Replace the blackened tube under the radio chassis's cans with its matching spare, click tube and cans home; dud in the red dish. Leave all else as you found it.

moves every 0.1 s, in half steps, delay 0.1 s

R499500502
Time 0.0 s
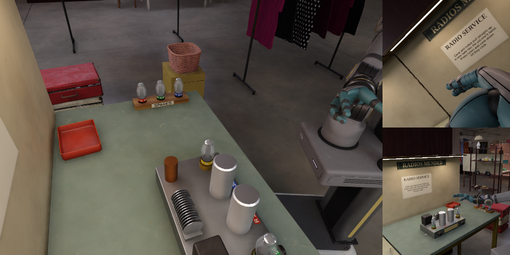C539 R584568343502501400400495498081t513490603i518589604m503590605e659557450

B503499502
B511497508
B522494516
R492500504 B534492523
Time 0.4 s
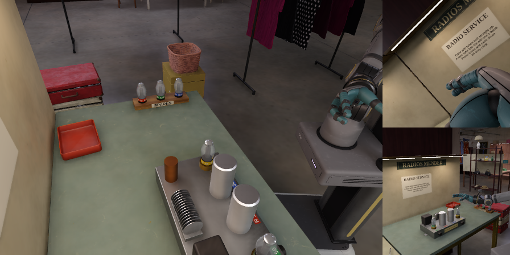C539 R583568343503501400400495497081t513490603i518589604m503590605e657557450

B544490530
B552488536
B559486541
B564485544
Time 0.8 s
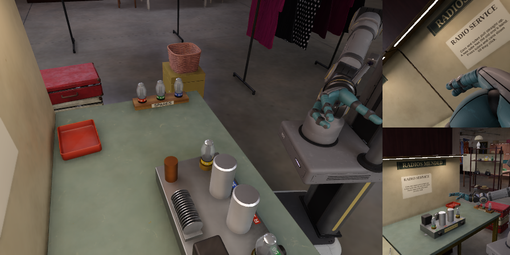C539 R571568340514501401401495486081t513490603i518589604m503590605e632557454

B566485546
B566485546
B565486545
B562486543
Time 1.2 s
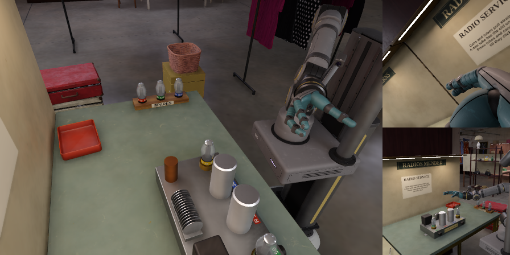C539 R558568335527501404404495473081t513490603i518589604m503590605e603557456

B556487539
B548489533
B538491527
B528493520
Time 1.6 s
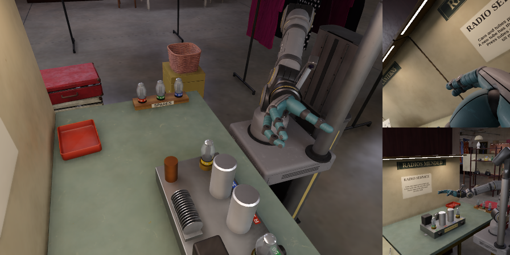C539 R547568329537501407407495463081t513490603i518589604m503590605e581557455

B517495512
hold
hold
hold
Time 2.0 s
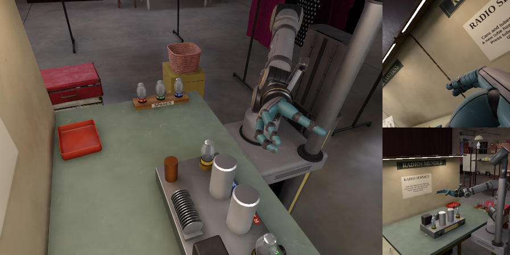C539 R546568328539501408408495461081t513490603i518589604m503590605e576557454

hold
hold
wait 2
R497502500503500500500
R497512495511500502500
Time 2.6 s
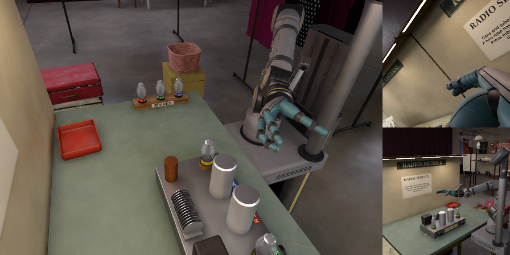C539 R546568328539501408408495461081t513490603i518589604m503590605e576557454

R496530486524502506500
R495552479540504509500
R489572477556506515500
R483588483572508518500
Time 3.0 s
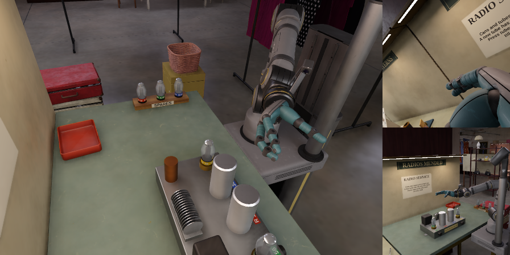C539 R546574325537516409408497462081t513490603i518589604m503590605e576556452

R474594496582510522500
R467594513588514525500
R459586531589516526500
R454572545585520525500
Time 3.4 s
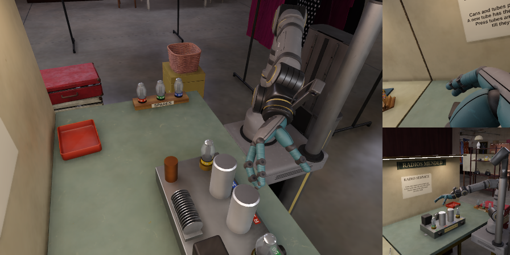C539 R542589324529554421406501466081t513490603i518589604m503590605e575556447

R455554554579520522500
R459536555568520520500
R467522549555518517500
R477512538539514510500
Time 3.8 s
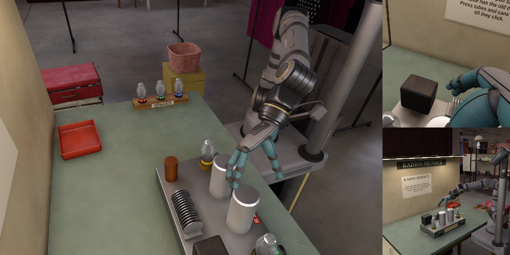C539 R534601334511589455402501479081t513490603i518589604m503590605e573556439

R487506523522508506500
hold
hold
hold
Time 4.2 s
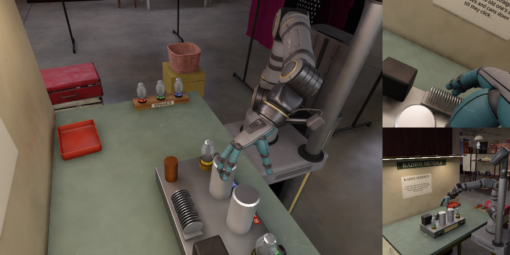C539 R532602338505594467401500484081t513490603i518589604m503590605e573556437

hold
hold
R497498503
hold
R496498504
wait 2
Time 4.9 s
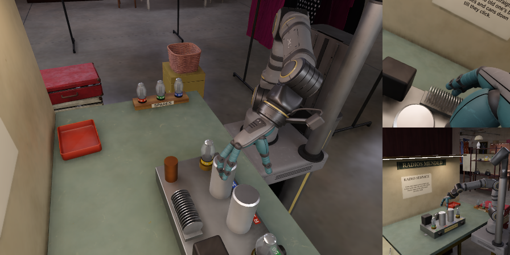C539 R532602339505594467401500484081t513490603i518589604m503590605e573556438

hold
R500518494t500501500
R503538487t500507502i500496501m500497500
R504562480500498500500t500501500i500499500m500498500
R506576476
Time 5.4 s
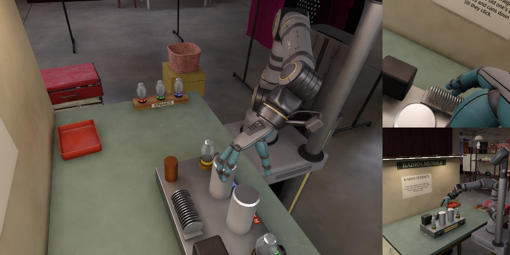C539 R532606337505594467401500484081t513493604i518587605m503588605e572556436

R503574479
R503562484
R502538491
hold
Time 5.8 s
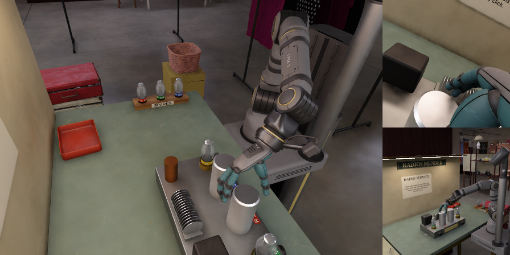C539 R533617334506594467401500483081t513491603i518588604m503588605e571556431

R499506499
hold
hold
hold
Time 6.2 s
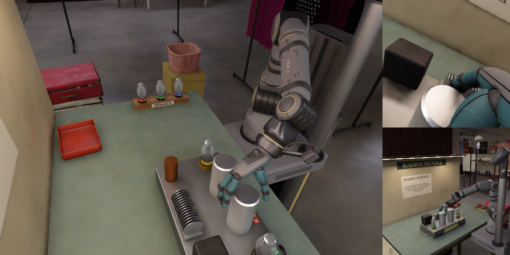C539 R533619333506594467401500483081t513491603i518588604m503588605e570557431

Rt500509501i500492501m500495500
hold
Ri500493501m500495500
Rt500506500i500495500m500495500
Rt500506500i500495500m500495500
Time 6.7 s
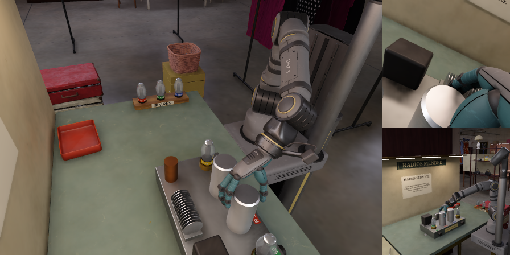C539 R533619333506594467401500483070t513499604i518580605m503583605e570557431

Rm500495500
Rt500506500i500495500m500495500
Rt500506500i500495500m500495500
Ri500495500m500495500
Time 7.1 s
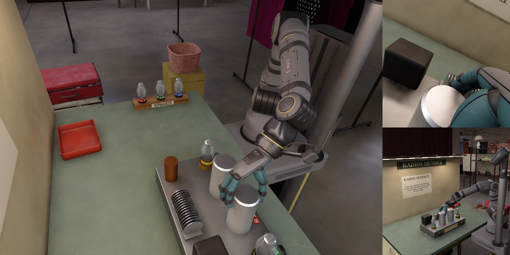C539 R533619333506594467401500483057t513505604i518574605m504577605e570557431

Rt500499500i500499500m500495500
Rt500499500i500501500m500495500
Rt500509500i500495500m500498500
Rt501525497i500484499m500494499
Rt503539491i499475497m500489498
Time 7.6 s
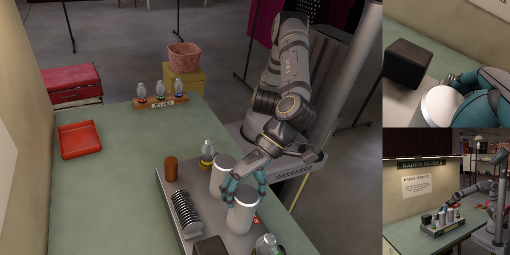C539 R533619333506594467402500483053t513507605i518572605m504573605e570557431

R497494503t503540488i499474495m500487497
R497484503t503540488i499473495m500485497
R497470503
R497452503
R497430503
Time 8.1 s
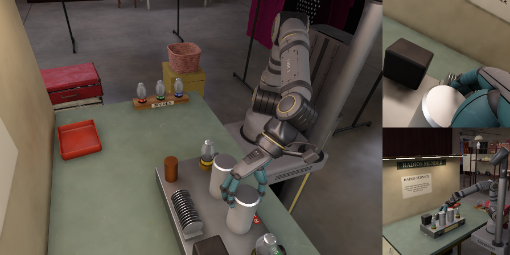C539 R533616333506594467402500483051t512509605i519572605m503573605e571556432

R499410501
R499392501
R499382501
R499392501
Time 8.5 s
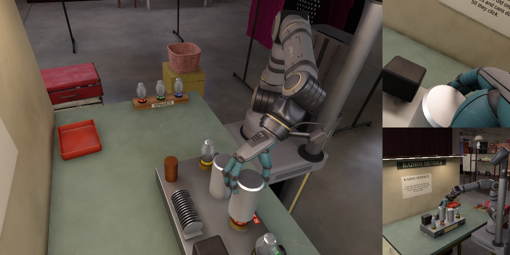C539 R533602333506594467401500483051t512509605i519572605m503573605e571556433

R499414501
R499444501
R499470501
hold
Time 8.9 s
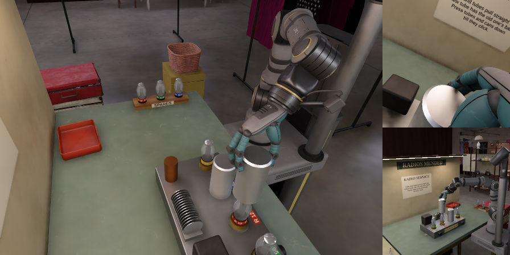C539 R533588333506594467401500483051t512509605i519572605m503573605e571556433

hold
hold
R497516500t504540487i498473494m501485497
R497536500501500499500
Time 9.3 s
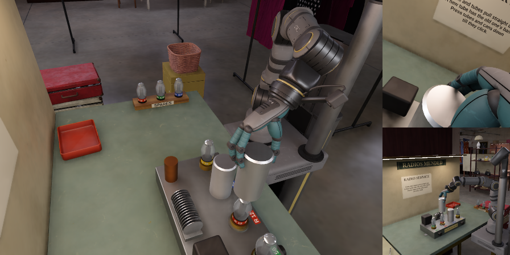C539 R533588333506594467401500483051t512509605i518572605m503573605e571556432

R497564500
R499584501
R499600501
R499608501500500500500
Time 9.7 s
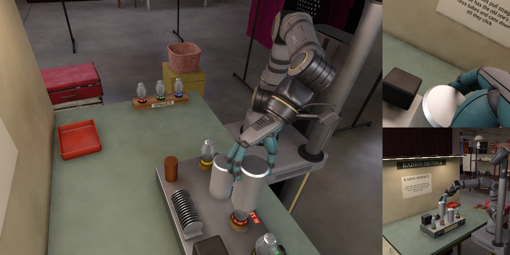C539 R533600333506594467401500483051t513509605i517572605m503573605e571556433

R497600503
R499586501
R499562501
R499544501
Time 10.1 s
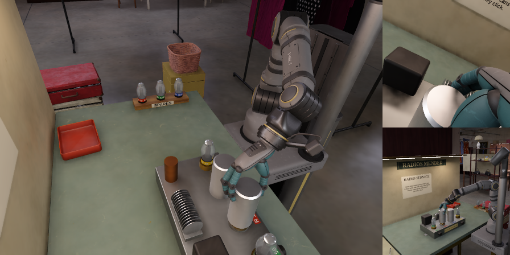C539 R533616333506594467401500483051t513509605i517572605m503573605e570557431

R499534501
R497530503
R497528503
R499534501
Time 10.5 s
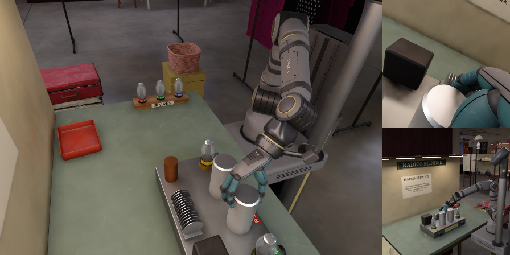C539 R533619333506594467402500483051t514509605i518572605m503572605e570557431

R499534501
hold
hold
hold
R499522499
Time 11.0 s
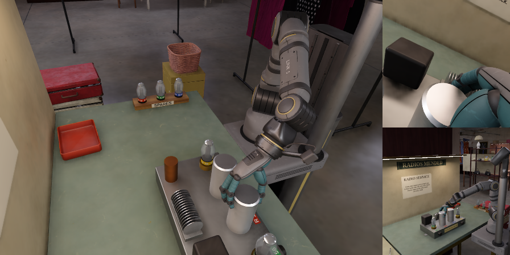C539 R533620333505594466402499482050t515509604i518572605m504572604e570557431

R499516499
R499510499
R499504499
R497500500
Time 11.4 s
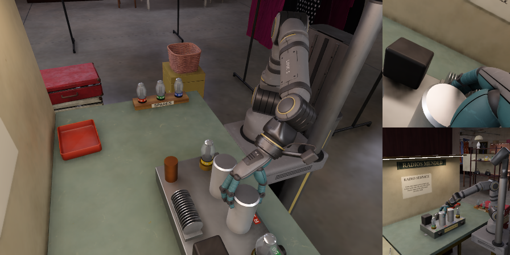C539 R533619333506594467402500482050t514509604i518572605m504572604e570557431

R497496500
R497496500
hold
hold
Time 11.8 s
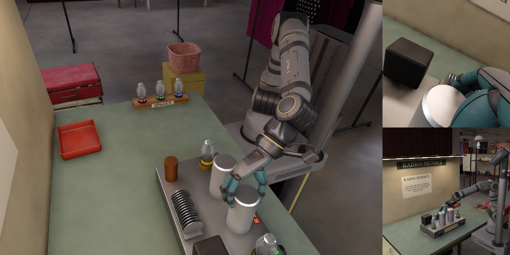C539 R533619333506594468402500483051t513509604i517572605m503572605e570557431

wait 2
Rt501521497i500486499m500493499
Rt501500500i500500501m500499500
Rt500499500i500501500m500501500
R499500501t500499500i500502500m500502500
Rt500499500i500502500m500502500
R499498501t500499500i500503500m500503500
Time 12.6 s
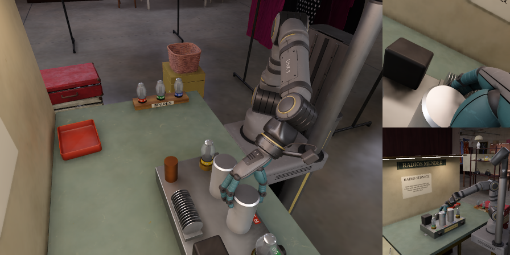C539 R533619333506594467401500483056t513506604i518574605m503574605e570557431

R499482501t500491499i500507500m500508500
R496460504500502500500t500488499i500512499m500513500
R493436517500508500500t500489500i500508500
R488424538501514501500t500495500m501505500
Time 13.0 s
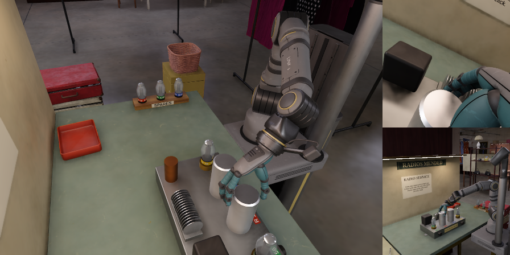C539 R533615333506594467401500483074t513497604i518583605m503584605e570557431

R477436571501518501500i500499500m501499500
R469460598503520500500m500497500
R463484614501518499500i500499500
R463498614501514499500
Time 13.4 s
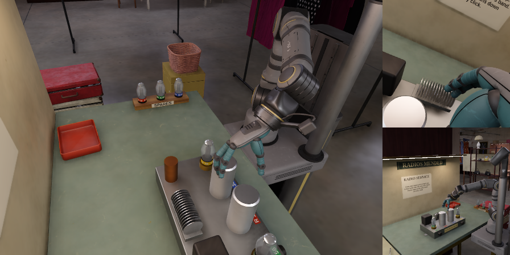C539 R530606345502595468400500493077t513494604i518584605m503585605e573556439

R469506595500510500500
R476506569501508501500
R485504541
R491502519
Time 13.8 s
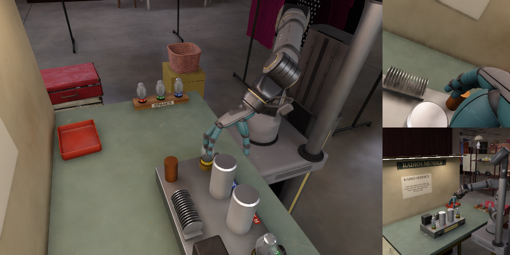C539 R525607360500595468400500499077t513494604i518584605m503584605e579557451

hold
hold
hold
R498512496
R500528492
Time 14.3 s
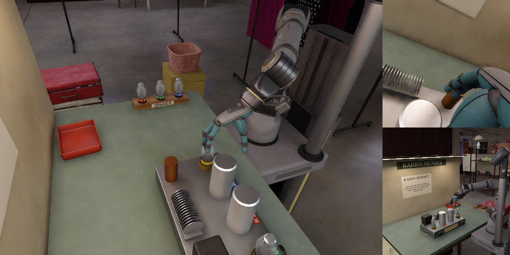C539 R524607361500595468400499500077t513494604i518584605m503584605e579557452

R499546486
R499558483
R499554483
R501546487
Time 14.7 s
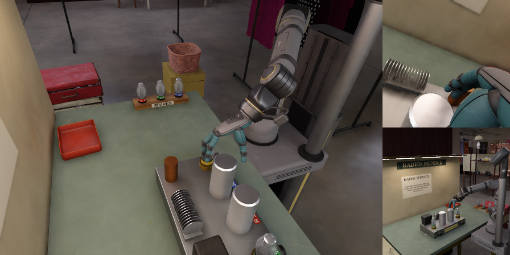C539 R524614359499595468400499500077t513494604i518584605m503584605e578556449

R498528493
hold
hold
R499500501
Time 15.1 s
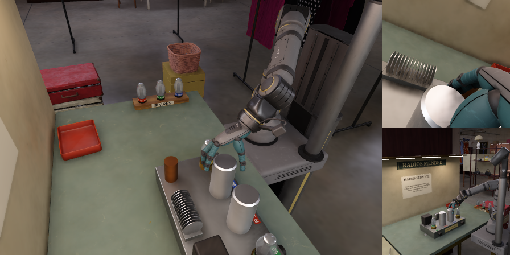C539 R524619357500595468400499500077t513494604i518584605m503584605e577556446

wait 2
Rt499507500i500495500m500494500
hold
Ri500495500m500494500
Rt500506500i500495500m500494500
Rt500507500i500495500m500495500
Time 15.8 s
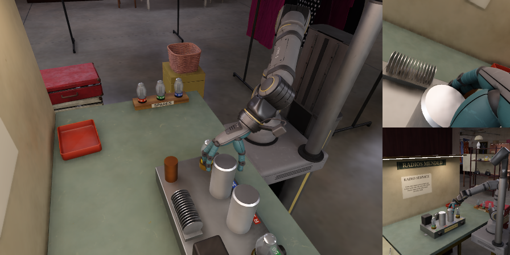C539 R525619357500595468400499500065t512501604i518578605m503578605e577556446

Rt500507500i500495500m500495500
Rt500506500i500495500m500495500
Rt500501500i500495500m500495500
Rt500502500i500499500m501500500
